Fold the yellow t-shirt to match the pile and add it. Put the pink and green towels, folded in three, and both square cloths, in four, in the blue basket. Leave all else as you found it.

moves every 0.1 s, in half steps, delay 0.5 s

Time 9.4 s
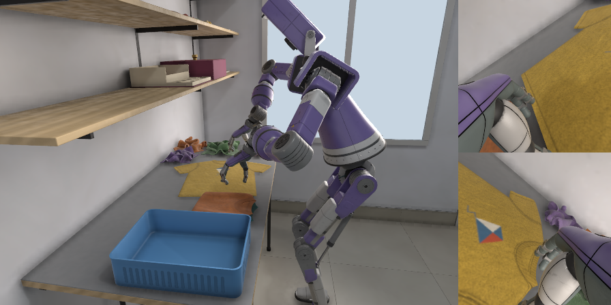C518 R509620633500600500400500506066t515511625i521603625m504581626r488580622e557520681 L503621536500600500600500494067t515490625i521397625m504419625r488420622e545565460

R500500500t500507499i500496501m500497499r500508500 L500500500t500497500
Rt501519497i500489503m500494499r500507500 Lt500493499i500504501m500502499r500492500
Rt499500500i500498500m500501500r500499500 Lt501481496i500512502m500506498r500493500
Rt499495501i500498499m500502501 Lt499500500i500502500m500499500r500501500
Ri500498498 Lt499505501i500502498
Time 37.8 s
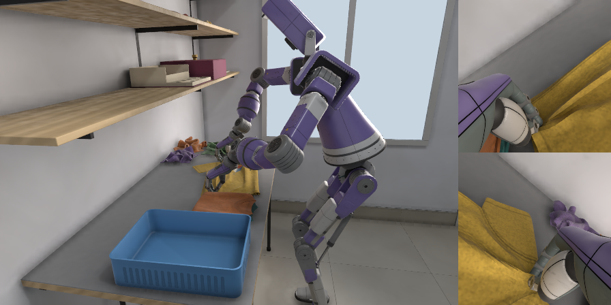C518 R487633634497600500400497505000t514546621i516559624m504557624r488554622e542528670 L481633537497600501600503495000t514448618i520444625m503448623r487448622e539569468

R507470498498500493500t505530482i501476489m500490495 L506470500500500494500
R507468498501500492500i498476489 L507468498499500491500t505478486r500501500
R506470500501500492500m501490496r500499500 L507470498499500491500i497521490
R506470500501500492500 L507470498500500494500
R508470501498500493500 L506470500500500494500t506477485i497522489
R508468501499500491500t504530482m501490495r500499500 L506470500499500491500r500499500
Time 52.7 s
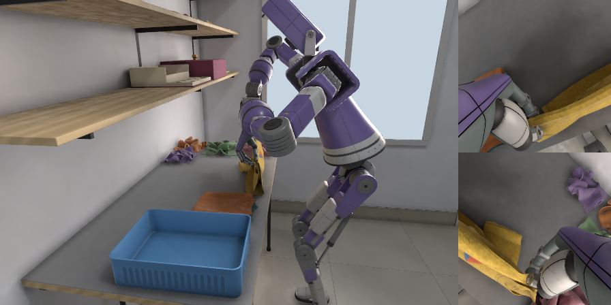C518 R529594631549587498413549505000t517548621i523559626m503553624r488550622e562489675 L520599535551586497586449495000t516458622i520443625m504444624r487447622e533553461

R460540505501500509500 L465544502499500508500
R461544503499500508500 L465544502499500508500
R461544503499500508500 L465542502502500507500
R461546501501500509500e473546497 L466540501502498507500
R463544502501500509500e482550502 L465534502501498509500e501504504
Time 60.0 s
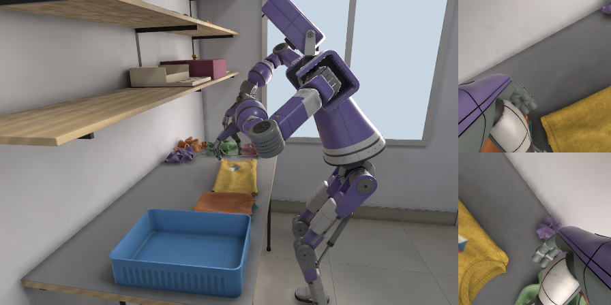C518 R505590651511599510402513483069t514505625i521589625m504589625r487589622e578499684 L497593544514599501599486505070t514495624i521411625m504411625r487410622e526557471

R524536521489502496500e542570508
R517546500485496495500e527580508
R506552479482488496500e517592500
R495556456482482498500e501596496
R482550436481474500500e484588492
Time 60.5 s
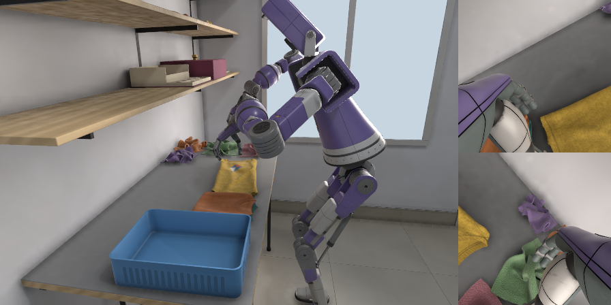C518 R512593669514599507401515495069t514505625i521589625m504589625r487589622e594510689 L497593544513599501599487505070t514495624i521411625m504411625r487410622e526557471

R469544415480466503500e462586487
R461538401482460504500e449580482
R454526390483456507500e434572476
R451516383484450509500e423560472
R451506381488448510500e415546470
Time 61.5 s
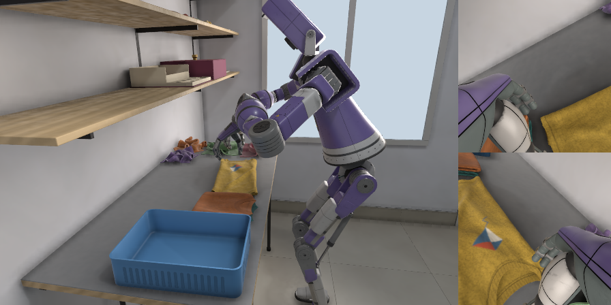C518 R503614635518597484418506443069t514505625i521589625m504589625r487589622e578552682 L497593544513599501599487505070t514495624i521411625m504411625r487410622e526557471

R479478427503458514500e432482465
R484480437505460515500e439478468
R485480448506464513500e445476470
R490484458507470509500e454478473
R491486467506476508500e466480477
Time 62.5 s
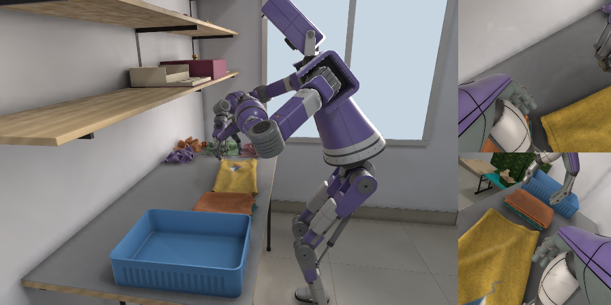C518 R488605593503600497485498401069t514505625i521589625m504589625r487589622e543548665 L497593544513599501599486505070t514495624i521411625m504411625r487410622e526557471

hold
R498504499 L514502507500514500500i500501500m500501500r500501500
R499506497r500499500 L529502515501528503500t501499500
R499508496t501504500i500497500m500499500 L536504517501534503500
R499508497t501501500i500499500 L536504517501536503500r500501500
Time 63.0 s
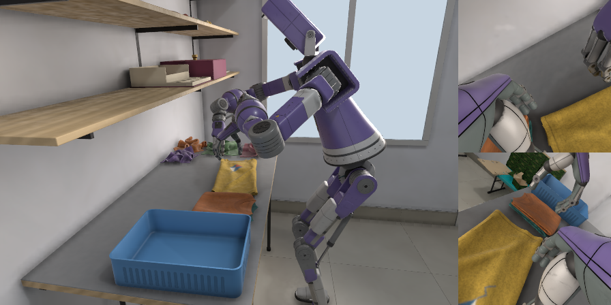C518 R487604589500600500495500400069t514505625i521589625m504589625r487589622e539546662 L497593544513599501599487505070t514495624i521411625m504411625r487410622e526557471

R497510497t501506500i500497500m500498500 L534506518501536503500t500495500i500503500m500502500
R497510497t500499500i499500500r500499500 L531508520502534501500t500499500i500501500m501500500r500501500
R499510496t500499500 L531512522502534501500t500495500i500503500m500502500r500501500
R499510497t500499500i499500500m500499500r500499500 L529512521501534503500t500501500i500501500r500502500
R499512497i500499500 L526512522501534503500r500501500
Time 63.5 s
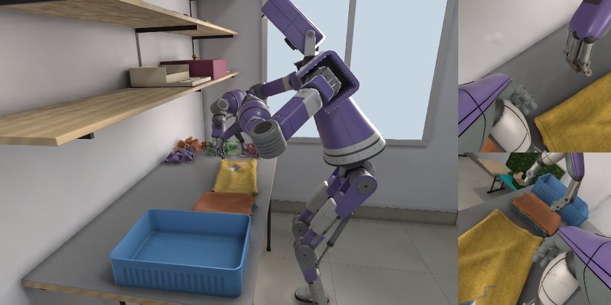C518 R487605589500600500494500400067t515506625i521588625m504589625r487589622e539546662 L503594546512599499598488486068t515495624i521412625m504411625r487411622e528557469

R499512497t500499500i501500500r500499500 L525512524501534503500t500501500r500501500e501496498
R499510497t500505500i501497500m500498500 L523512525501534503500
R499510497t500501500i500499500m500499500r500498500 L520514526502536501500i500501500r500501500
R499512497t500506500i500497500m500498500 L518516528502534501500m500501500
R499512497t500499500i499500500m500499500 L515516531501534503500r500501500
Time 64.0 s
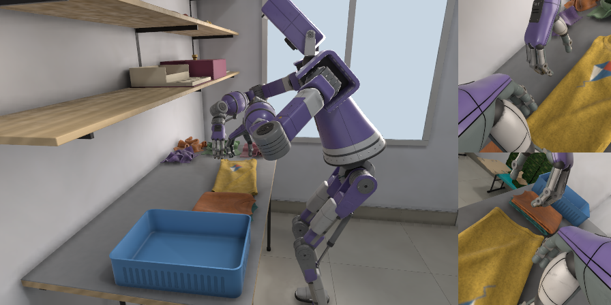C518 R486608588500600500494500400065t515507625i520587625m504587625r488588622e538548660 L511596552509600496589490455063t515492624i521414625m504413625r488413622e530558467

R499512496i500501500 L513518534503536503500t500499500m500501500
R499514496i500501500 L512520538504536501500t499500500r500501500
R499514497t500499500 L513524541504534499500t500495500i500503500m500501500
R499512497r500499500 L514528543504534501500t500499500i500501500r500501500
R499512497i500499500 L514532545504534501500t500495500i500503500m500502500
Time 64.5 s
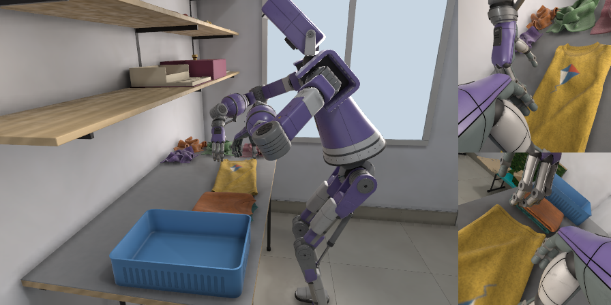C518 R486611587500600500494500400059t515511625i521584625m504585625r488586622e538549659 L516600559506600495570492429063t515492624i521415625m504414625r488414622e529558469

R499514497i501500500 L513532547504534501500t500501500i500499500m500501500r500501500
R499516497t500504500i500498500m500498500 L514534545504534501500
R499516497t500501500i500499500m500499500 L512536543504534501500i500499500r500501500
R501516498t500505500i500497500m500498500 L512536536504534499500e483502530
R501516498t500500499i500499500m500499500r500499500 L510536531504534499500t500499500m500501500
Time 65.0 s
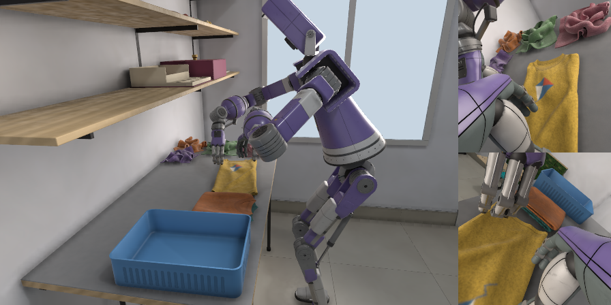C518 R486614586500600500494500400061t515509625i521585625m504585625r488585622e538551658 L520607570502600496544495410059t515490624i521417625m504415625r488415622e526562475

R498518499t500499500m500500499 L505534521504534501500t500499500
R498520499i500501500m500501500 L503534514502532501500
R500524500 L502532507502520501500
R500528500 L501532503
R500530500 L503532499
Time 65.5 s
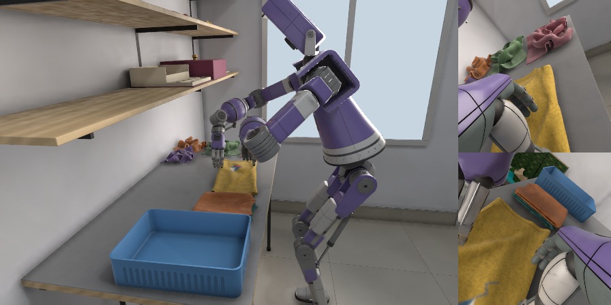C518 R486619586500600500494500400056t515512625i521583625m504583625r488585622e538554656 L523616581501600499513498401059t515490624i521416625m504416625r488416622e522564484

R501530498 L501530498
R500528500 L500526500
R500524500 L500522500
R500516500e498502495 L500516500
R500512500 L500512500
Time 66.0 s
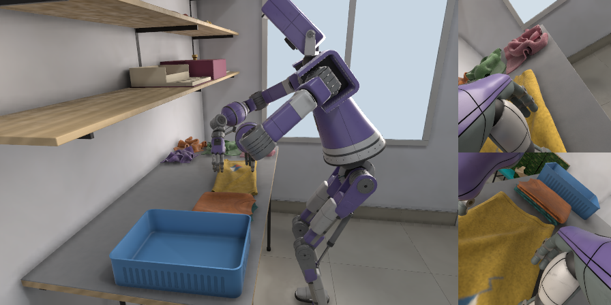C518 R486625586500600500494500400058t515510625i521583625m504584625r488584622e538557654 L523625584500600500495500400058t515490624i521416625m504417626r488416622e522565486

R500510500 L500510500
R502510501 L500508500
R500506500 L500506500
R500506500m500499500 Lt501500500
L500504500m500499500
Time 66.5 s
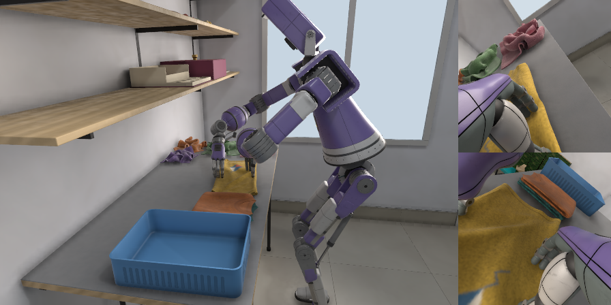C518 R486631585500600500494500400058t515510625i521583625m504584625r488584622e538559652 L524631584500600500495500400058t515490624i521416625m504417625r488416622e523567487

hold
Lt501500500i501501500
Rt500502500
Ri500498500m500498500r500498500 Lt501498500i500502500m500501500r500502500
R501506503t500504500m500499500r500494500 Lt501493500i500504500m500502500r500507500
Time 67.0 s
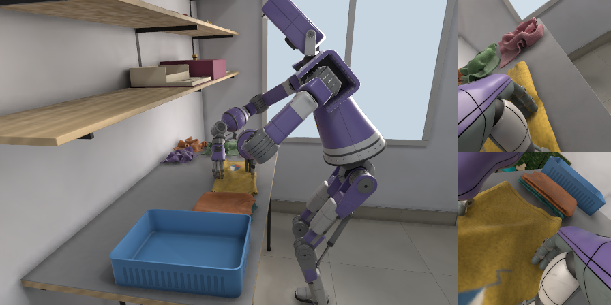C518 R486632585500600500494500400059t515509625i521583625m504583625r488584622e538560652 L523632584500600500495500400058t515490624i521417625m504417625r488416622e523568487

Rt500511499i500494499m500497499r500494500 L501504498t501486499i500507500m500504500
Rt501518498i499490499m500495499 Lt501481497i500510499m500506499r500505500
Rt501518498i499490499m500494499r500497500 Lt501484497i500510499m500507499r500504500
R502506501t501516498i500490500m500493500r500495500 Lt501491499m500507500r500506500
Rt500508499m500494500r500493500 Lt500498500r500506500
Rt500502500m500495501r500493500 Lt500503501i500501500m500502500r500502500
R501506503m500496501r500494500 L498504499t500508502i500497501m500499501r500497500
Rt500498501r500495500 Lt500511502i500495501m500498501r500495500
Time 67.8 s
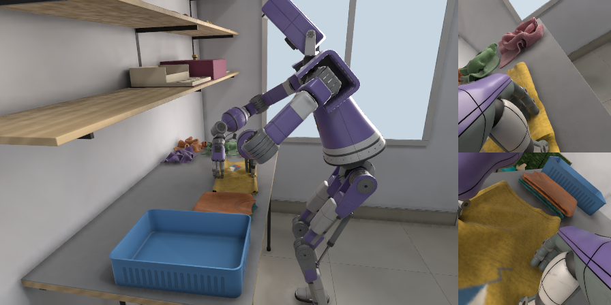C518 R486632585500600500494500400040t516522623i521576625m504578624r488578622e539560652 L524632584500600500495500400034t515473622i521426625m504423624r488423622e523568487

Rt499498501m500497500r500496500 Lt500511502i500495501m500497501r500495500
Rt499497501 Lt500510501i500495501
Rr500498500 Lt500508500i500495500r500499500
Rm500498500 Lt500508500m500497501
Ri500498500
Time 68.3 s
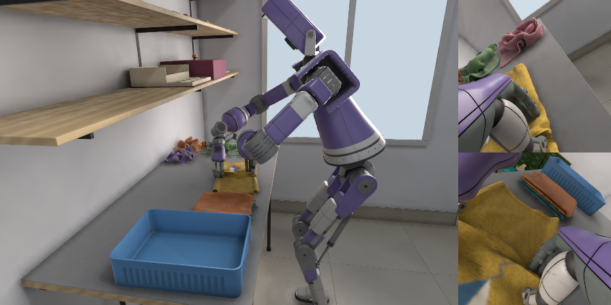C518 R486632585500600499494499400029t516528623i521571625m504572625r488568622e539560652 L524632584500600501495501400035t515476624i521427625m504425625r488425622e523568487

Rr500499500
Rt500497501 Lt500499500i500501500m500500501r500503500
Rt500496501i500500501m500500499r500502500 Lt500496500i500502500m500501500r500506500
Rt499494501i500502500m500502500r500507500 Lt501489499i500506500m500502500
Rt499493500i500504500m500504500r500510500 Lt501482497i500509499m500504499
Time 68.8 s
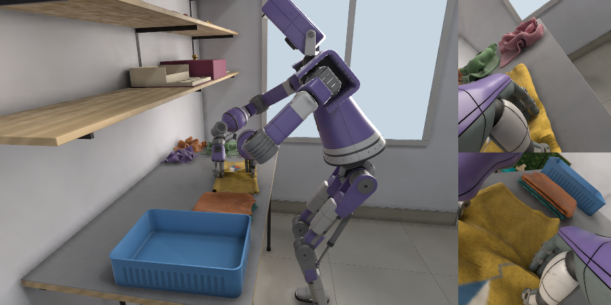C518 R486632585500600499494499400028t516527624i521570625m504570625r488565622e539560652 L524632584500600500495500400047t515485624i521422625m504424625r488423622e523568487

Rt499493500 Lt501482497i499509499m500505499r500502500
Rt500492500i500504500m500504500 Li499507499m500506499r500503500
Ri500504500 Lt500498500m500505500r500505500
Rt500493501m500503501 Lt500503501i500502500r500505500
Rt500499501i500500501m500499501r500498500
Rt500504500i500498500m500499500r500495500 Lt500505501i501500500m500501500r499500500
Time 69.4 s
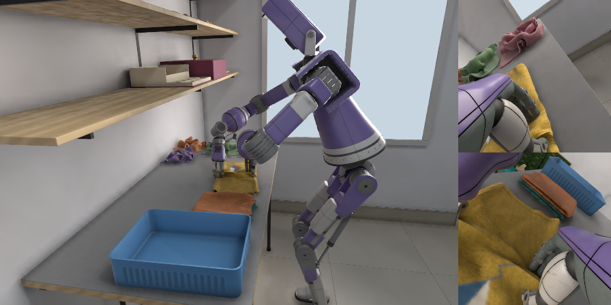C518 R486632585500600499494499400033t515524624i521572625m504573625r488573622e539560652 L524632584500600500495500400026t516470622i521429625m504427624r488429622e523568487

Rt501512498i500494499m500497499 Lt500507502i500498501m500498501r500496500
Rt501518496i500491498m500495499r500496500 Lt499509502i500497501m500497501r500494500
Lt499504502i500498501m500499501r500498500
Rt501511498i500492499m500496500r500497500 Lt500504501i501500500m500500501
Rt500506499i500493499m500496500r500496500 Lt500500501i500503500m500502501r500503500
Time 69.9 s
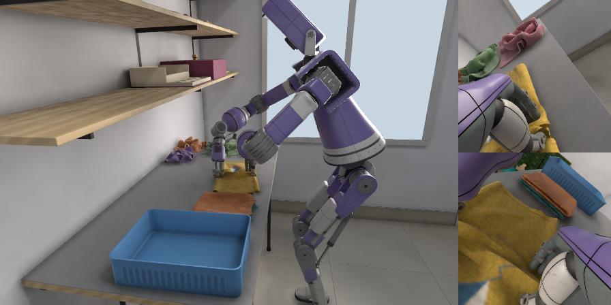C518 R486632585500600500494500400037t515521624i521573625m504574625r488572622e539560652 L524632584500600501495501400023t516469622i521432625m504431624r487434622e523568487

Rt500505499i500494499 Lt500497500m500501500r500506500
Rt500505499i500494499m500495499r500496500 Lt501490498i500506499m500502499
Rt500503500 Lt501483495i500509497m500505498r500504500
Rt500503499r500497500 Li500509498r500502500
Rt500505498i500494499m500497500r500497500
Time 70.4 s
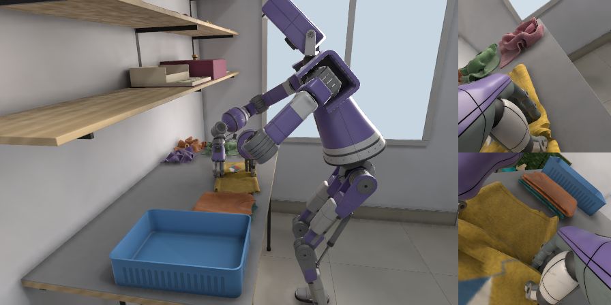C518 R486632585500600499494499400013t516538621i521564624m504568624r488567622e539560652 L524632584500600501495501400027t515473624i521431625m504431625r487431622e523568487

Rt500506498 Lt501494498i500505499m500503500r500502500
L501504498t501494499
Rt500506499i500494499m500498500r500499500 Li499505498m500503500r500502500
Rt500507498i500493498m500497499r500498500 Li499506499r500502500
Lt501493498m500503500r500502500
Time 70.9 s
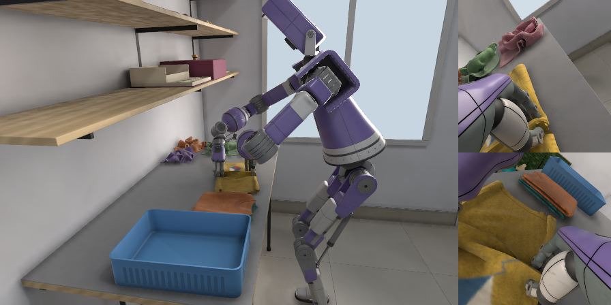C518 R486632585500600499494499400008t516540621i521562624m504564624r488562622e539560652 L523632584500600500495500400008t516460621i521439624m504435624r487437622e523568487

Rt500508497i499492498m500497499r500498500 Li500506499r500502500
Lt501492497i500507498m500503499r500502500
Lt501491497m500504499r500502500
R499508504m500497500 Li500507498r500502500
hold
Rr500499500 Li500508498
Rt501509497i500492498m500497499 Lr500501500
hold
Lt501490497m500503500r500502500
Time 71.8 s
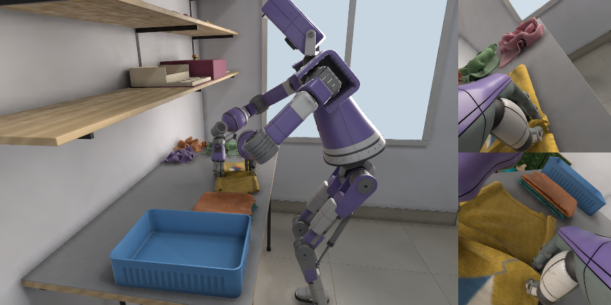C518 R486632585500600499494499400005t516540622i521560625m504561624r488558622e539560652 L524632584500600501495501400004t515459622i521440625m504440624r487442622e523568487

R501504504t501512496i500490497m501496499r500499500 L499502497t502488496i499509497
R501494504t501513495 L499492497t502486495i499510497m500504499
R499482504t501514495i499489496m500495499 L498478499t502485494i499511496m500505498r500502499
R499472502r500499500 L500470500i499512496
R499466502i499489496m500495498 L500466500
R500466500t501515494r500498500 L500468500
R497466501 L500468500
R500470500i499488496m500495498 L500468500t502485494m501505499
R500468500 L500468500r500501500
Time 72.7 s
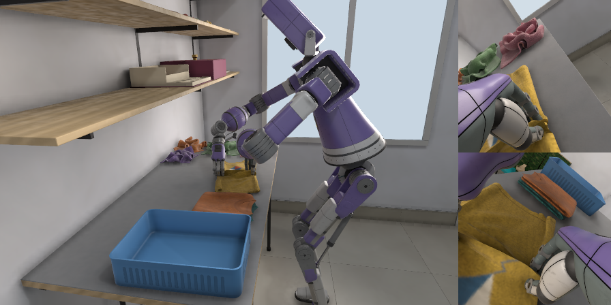C518 R486630585500600500494500400003t516541622i521559625m504559625r488556622e538558653 L523629584500600500495500400003t515458622i521441625m504441624r487444622e523567487

R500468500e495478509 L500468500i500512496e487480500
R499468502 L500468500t502484494m500505498r500502500
R499468502 L500468500500502500500
R500470500 L501468498t502483493i500512496
R498468499 L501468498
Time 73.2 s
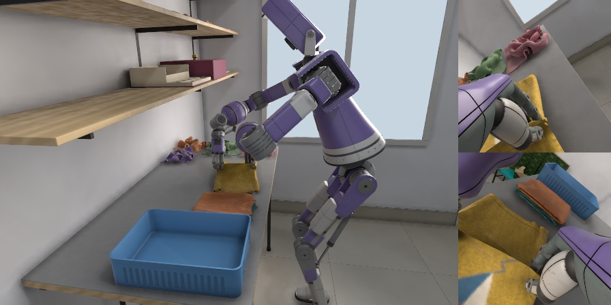C518 R486621586500600500494500400003t516541622i521559625m504559625r488554622e538554656 L523621583500600500495500400003t515459623i520441625m504441625r487444621e521563486

R500470500503500499500 L500472500498500499500i499513495m500505498
R500482500 L500482500r501502500
R500494500500500500500
hold
Lm501505498
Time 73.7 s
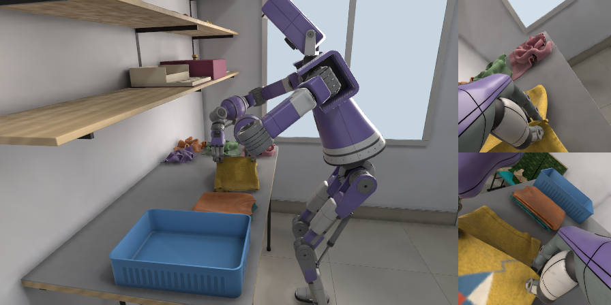C518 R485612586500600500494500400003t516541622i520559625m504559624r488554622e537550658 L523612583500600500494500400002t515459623i521441625m504442625r487445622e518559485

hold
hold
R500498500 L500498500
R497482501 L500482500502500501500
R497464501 L499464502
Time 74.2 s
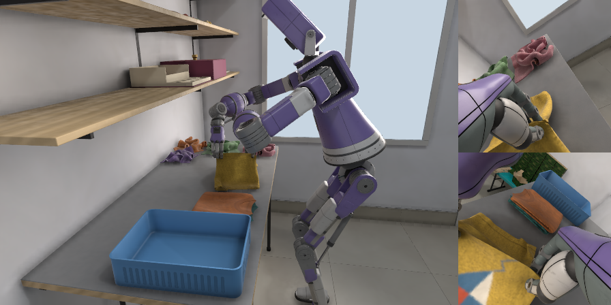C518 R486609586500600501494501400003t516541622i520559625m504559624r488554622e537548658 L523609583500600499494499400002t515459623i521441625m504442625r488446622e517558485

R498456499 L500456500
R498456499 L500456500
R498458499 L500458500
R500460500 L499460502
R500460500e497476508 L499460502
R500460500 L500460500
R498460499 L500460500
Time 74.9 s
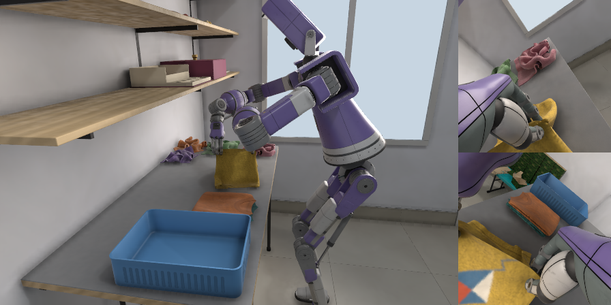C518 R485602586500600501494501400003t516541622i520559625m504559624r488554622e537545660 L523601583500600500494500400002t515459623i521441625m504442625r488446622e516554485

R498462499 L498462499
R500464500 L501464498
R500466500 L501464498
R500464500 L500464500
R501464498 L498466499e491474501
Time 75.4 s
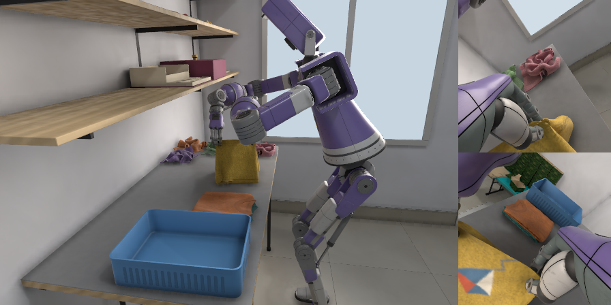C518 R485591586500600501494501400003t516541622i520559625m504559624r488554622e536540661 L523591583500600500494500400002t515459623i521441625m504442625r488446622e513549486

R499466497 L500466500
R499468497 L501468498
R500468500500502500500 L501468496500502500500
R502466501500506500500 L500466494500506500500
R504466501500508500500e505476510 L503466492500508500500
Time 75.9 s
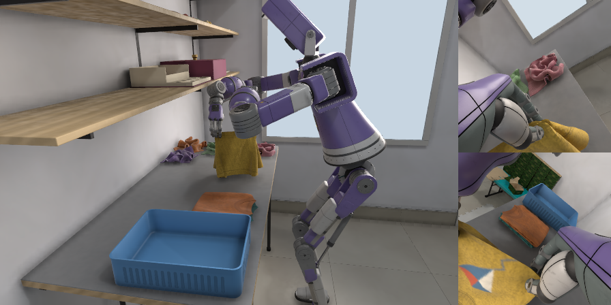C518 R485581586500600501494501400003t516541622i520559625m504559624r488554622e535536661 L523581583500600500494500400002t515459623i521441625m504442625r488446622e511544486

R504466501500510500500 L502466488500510500500
R504468501500512500500 L504468484500514500500
R506472502500516500500 L502472482500516500500
R508478503502516501500 L504478482500516500500
R508482503503516499500 L504482482500516500500
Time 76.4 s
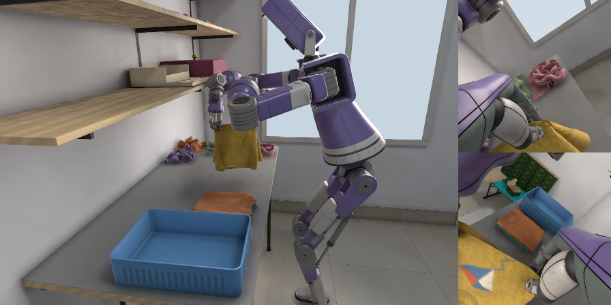C518 R485572586500600501492501400003t516541622i520559625m504559624r488554622e535531662 L523572582500600500492500400002t515459623i520441625m504442625r488446622e509538486

R508488503503516499500 L502488482500516500500
R508492503501518498500 L501492479500518500500
R509494503503520499500 L500494477500520500500
R512494502503522499500 L501494475498522499500
R513492500503524499500 L502494471498524499500
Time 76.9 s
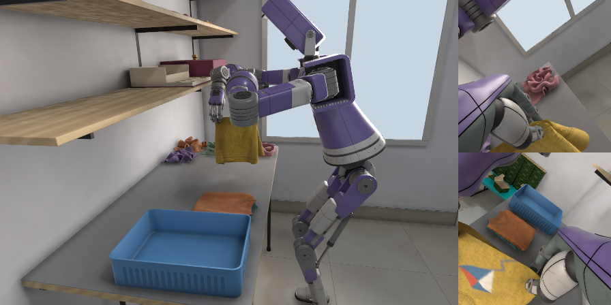C518 R487565586500600502479501402003t516541622i520559625m504559625r488554622e537527665 L524565578500600500479500402002t516459623i520441625m504442625r488446622e510535483

R515494501503526499500 L502494471500526500500
R517494500504528499500 L500496470500528500500
R517494500505528498500e506480506 L499496468498528499500
R517496500503528497500e505478504 L497494467500528500500
R519496500503530497500e505484504 L497496467500530500500
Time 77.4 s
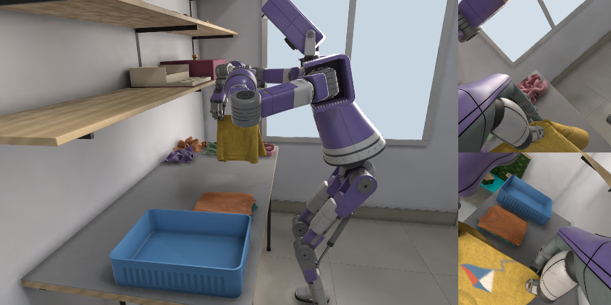C518 R489563587502600503461504408003t515541622i520559625m504559625r488554622e539524667 L524562572500600500461500408002t516459623i520441625m504442625r488446622e512535479

R522496499503532497500 L496496469498530499500
R522496497503530497500 L496496471498530499500
R523498495503530497500 L496498471500530500500
R525498496503530497500 L496498471500530500500e501494496
R525498496503528497500 L495498473500528500500
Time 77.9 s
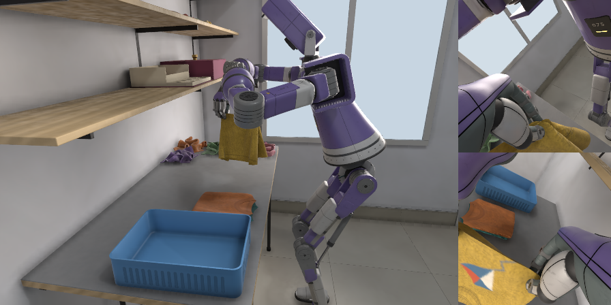C518 R494561587505600506439508421003t515541622i520559625m504559625r488554622e541520669 L524561563500600501439500421002t517459623i520441625m504442625r488447622e514535476

R523498495504526495500 L494498475497528501500
R524498494502526494500 L495500477497526501500
R522498493501524496500 L495498479500524500500
R522500493501522498500 L497498480500522500500
R522500493501520498500 L496500482500520500500
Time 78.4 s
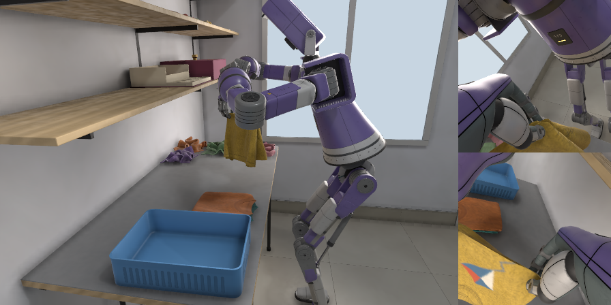C518 R500560586509599507420511442003t514541622i520559625m504559625r488554622e540517668 L523560555500600501419501441002t517459623i520441625m504442625r488447622e514535475

R519500494501518498500 L497500484498518499500
R517500493501516496500 L498500487498516499500
R517500493501516496500 L498500487500516500500
R517500493501514498500e491486488 L498500487500514500500
R515500493500512500500 L500500487499512502500
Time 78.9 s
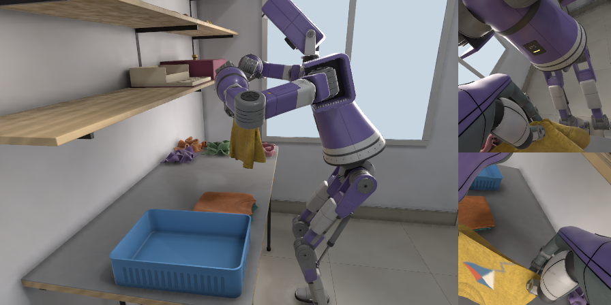C518 R507560585514599506409515461003t514541622i520559625m504559625r488554622e538515665 L522560549500600501408500461002t518459623i520441625m504443625r488447622e514535476

R515498493501512498500 L501500490499512502500
L500500494
R503500499
hold
hold
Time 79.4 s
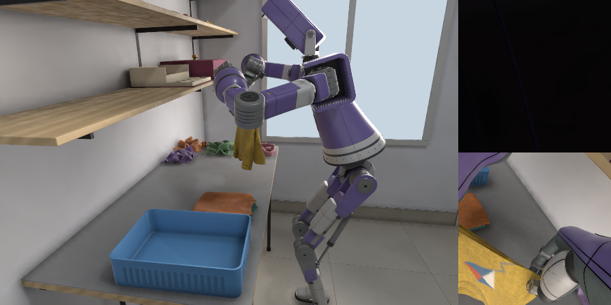C518 R511560583516599504405517475003t514541622i520559625m504559625r488554622e535512662 L521560546500600500403500475002t518459623i520441625m504443625r488447622e513535477

hold
hold
hold
hold
hold
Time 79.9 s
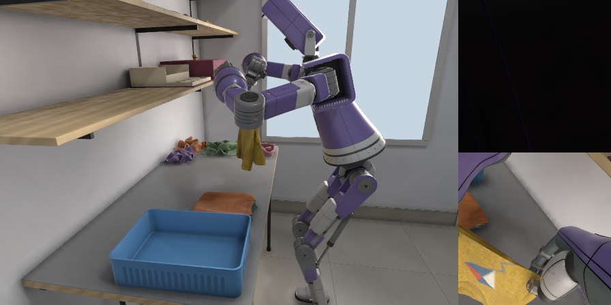C518 R513560582517598504404518479003t514541622i520559625m504559625r488554622e534512661 L521560544499600500402499479002t518459623i520441625m504443625r488447622e513535477

hold
hold
hold
hold
hold
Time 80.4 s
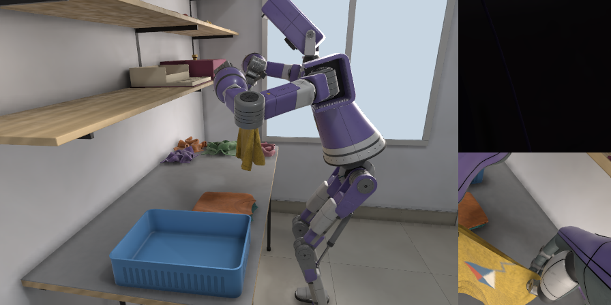C518 R513560582517598504404518479003t514541622i520559625m504559625r488554622e534512661 L521560544499600500402499479002t518459623i520441625m504443625r488447622e513535477

B500501500
B499503498
B498506496
B498509495
B497513493
B497516491
B496519489
B495521487
B494524485
B494527484
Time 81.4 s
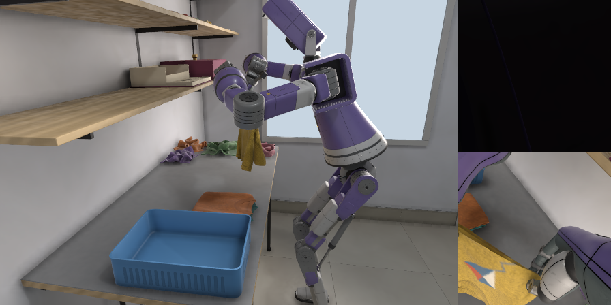C518 R514560580517598503404518480003t514541622i520559625m504559625r488554622e536512659 L522560542499600500402499480002t518459623i520441625m504443625r488447622e512535474

B494530483
B493531482
B492534480
B492536479
B492537479
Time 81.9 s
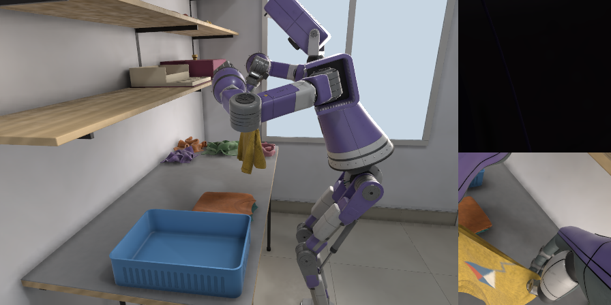C518 R516560572517598502403518485002t514541622i520559625m504559625r488554622e542512649 L522560534499600500401499485002t518459623i520441625m504443625r488447622e509535466

B492538478
Ri500488496 B492538477
B492540476
B492540476
Rt503516494m501494498r500499500 B491541477
